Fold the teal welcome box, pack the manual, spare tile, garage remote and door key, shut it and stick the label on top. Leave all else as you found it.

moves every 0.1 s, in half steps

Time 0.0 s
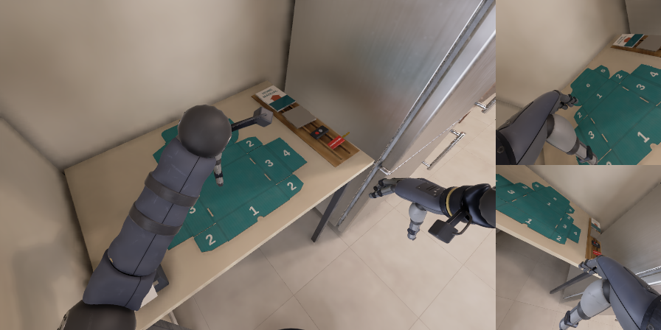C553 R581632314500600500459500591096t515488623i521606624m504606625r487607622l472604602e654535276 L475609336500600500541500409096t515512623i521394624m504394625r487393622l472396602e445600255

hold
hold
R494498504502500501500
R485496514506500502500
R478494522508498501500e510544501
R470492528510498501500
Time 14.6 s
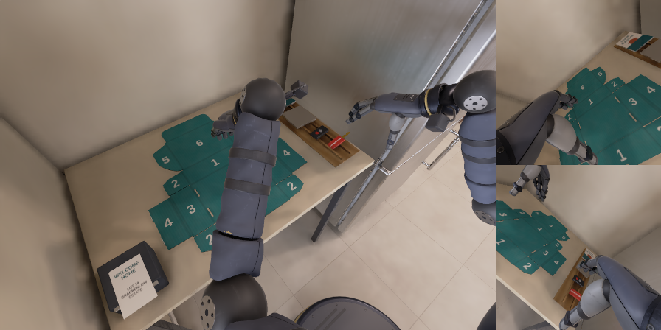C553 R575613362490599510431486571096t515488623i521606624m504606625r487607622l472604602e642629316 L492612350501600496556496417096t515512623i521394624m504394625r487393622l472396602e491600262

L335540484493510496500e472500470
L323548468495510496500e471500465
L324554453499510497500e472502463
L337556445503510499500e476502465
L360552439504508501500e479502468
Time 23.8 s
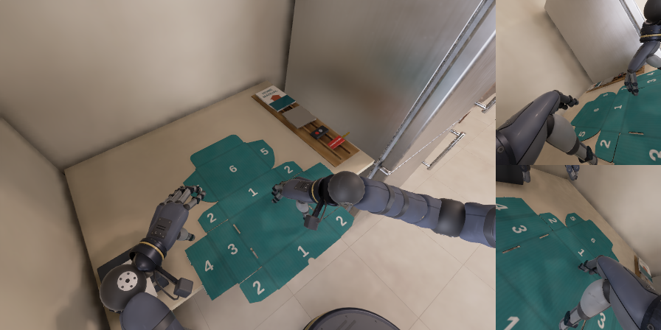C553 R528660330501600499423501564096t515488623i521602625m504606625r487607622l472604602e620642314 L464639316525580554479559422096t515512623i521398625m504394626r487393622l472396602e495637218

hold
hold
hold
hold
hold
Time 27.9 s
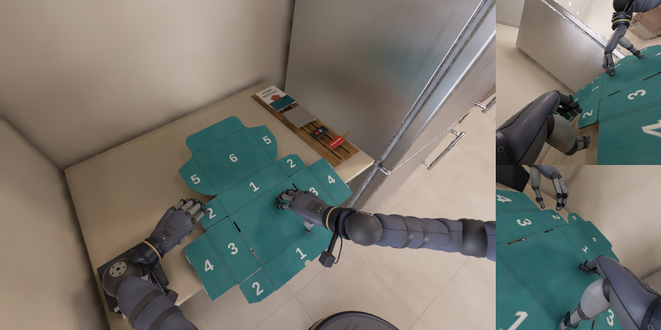C553 R528666328481594527426468560096t515487623i521602625m504607626r487607622l472604602e633649305 L461656322523575562441561447044t515482624i521424625m504423625r488423622l473421609e492624233

Rm501500500 L515512518499500502500
L503504509
hold
hold
Rt503508503
hold
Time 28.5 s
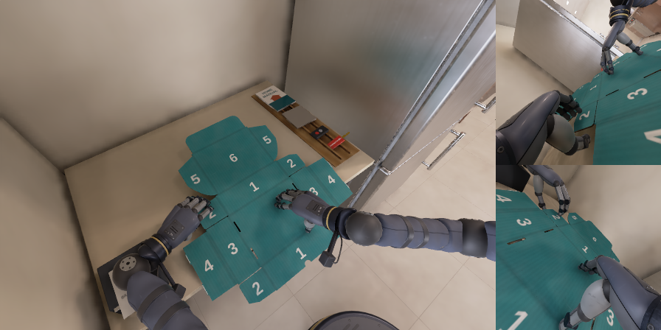C553 R528666329481594527426468560096t515487623i521602625m504607625r487607622l472604602e633649305 L463658325522576562441560447044t515482624i521424625m504423625r488423622l473421609e493624234

hold
Rm500499500 Lt500494500i500508500m500492500r500491500l501498500
Lt500486501i501506501m500486501r500486500l502493499
Rt503508503 Lt501482499i501512498m500486501r501486500l502488498
Lt502481498i500513497m500486500r500487499l501489498
Lt503479496i499512497m500486499r500491500l500492498
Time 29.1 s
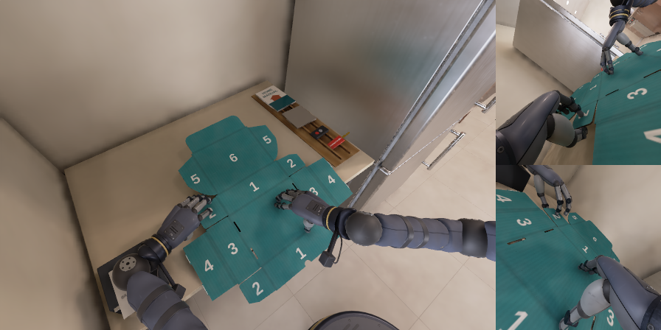C553 R528666329481594527426468560096t515487623i521602625m504607625r487607622l472604602e633649305 L463658325522576561441560447031t516467624i522435625m504409626r488408622l475412608e493625234

Lt503478494i499511497m500488499r500493500l499494498
Rm500498501 Lt504475491i499512497m500492500r500495500l499495498
Lt504475489i499513496r500495500l499496499
Rt504509503 Lt504476489r500495500
Lr500496500l500498500
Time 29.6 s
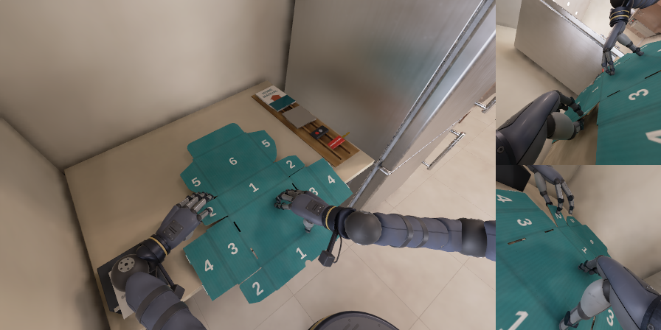C553 R528666328482595526426470560096t515487623i521602625m504606626r487607622l472604602e633648305 L463657324523575562441561447022t517450621i522433625m504394626r488395622l473402605e493624234

Rm500501500 Lt502484492l500497499
hold
R498516506502500501500 L503506503
R497520510492500493500 L508496502491502501500
R496524511479500487500 L512484502481502500500
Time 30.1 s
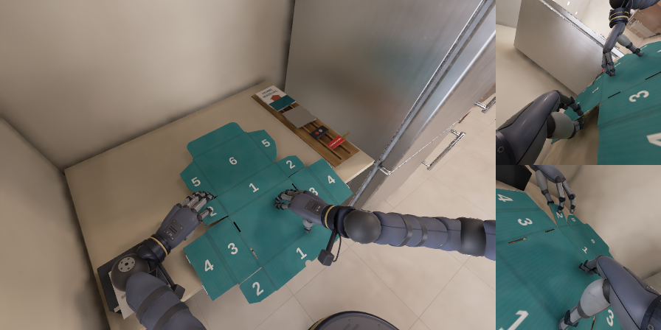C553 R528666329485596523425473561096t515488623i521602625m504606625r487607622l472604602e631648306 L464656324523576561441560447021t517449621i522432625m504394626r488393622l473399604e493625234

R496526511477500486500 L516484507472502501500
R497530510480502485500 L519488513467502504500t499506501l499496498
R497532510482502486500 L522488518465504505500t499512502
R499534508483502486500 L525490519464504507500t499513502
R500534506485502487500t505509503e491494508 L529492522467506512500t501509501
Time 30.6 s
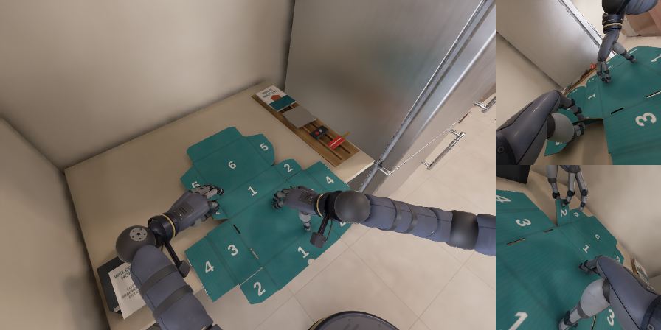C553 R527666329494600508423491563096t515487623i521602625m505606625r487607622l472604602e625645309 L469653326521590538437543435025t515458623i521444622m504394626r488393622l472396602e492622237

R501534504487502489500 L531496521467508517500t503498499i500505498
R503534505490500492500m499500501 L537498510472508520500t503495498
R503536503492500493500 L544500495475508524500t502496498i500503499
Ri500505499 L548510482479510525500i499505498
R501534503i500505498 L547518478482510522500i499507497
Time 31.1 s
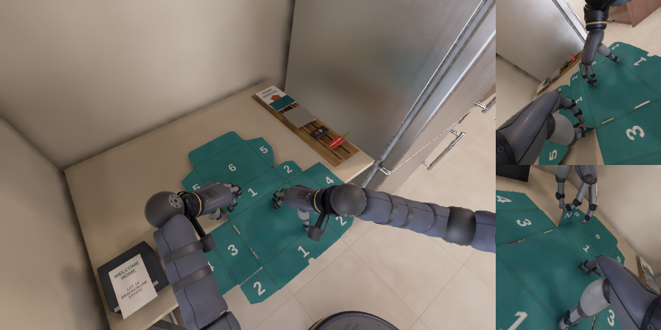C553 R527666329498600502423497563096t515488623i521604625m504606624r487607622l472604602e624643311 L481652324502599511427509432025t516461622i521450620m504394626r488393622l472395602e493622238

L542530474484508516500
R501532503i500501500 L535538476486504510500
R503530503i500499501m499501503 L525544483488502504500
L516544490489502503500
R501530503 L507542498491500501500
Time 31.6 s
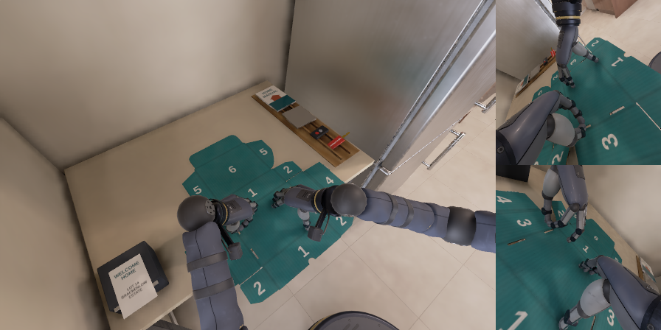C553 R527666329498600502423497563096t516489623i521606624m504606625r487607622l472604602e624643311 L490661317492600499424493435025t516462622i521452619m504394626r488393622l472395602e496629233

L501538504495500503500
L498534506497500503500
Rt503507502 L498534506
Rm499500501 L497534503496500501500m500498500
Rt503505501 Lm499496501
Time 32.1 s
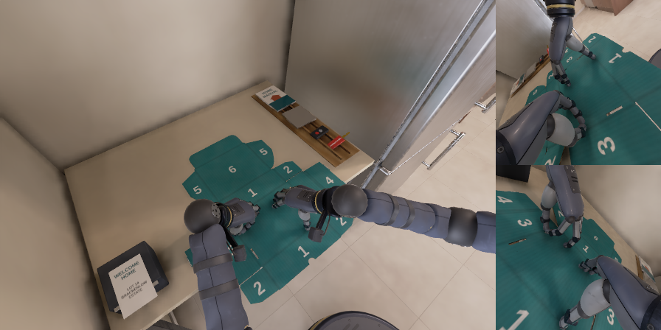C553 R528666329498600502423497563096t516490624i521606624m504608626r487607622l472604602e624643311 L491665318491600500424493435023t516462622i521452619m505396624r488393622l472395602e497630233

Lm499497501
Rt503504501m499499501 L496530501m498499502
Lm498500502
Lm498501502
Rt503504501m500498501 Lm498501502
Rt503503501 Lm498502503
Lm499502503
Lm499502503
Rt503503501m499498502 Lm499501502
Lm500499502
Rm499497502 Lm500498501
Rt503502501 Lm500496501
